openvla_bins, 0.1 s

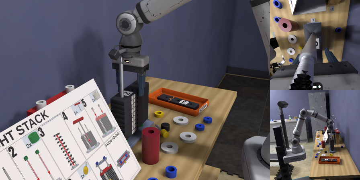R -14 0 986, 0 92 39, -89 -18 42, 68. Camera 1378, 0 -92 -39

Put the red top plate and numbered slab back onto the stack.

128 118 124 128 128 128 158
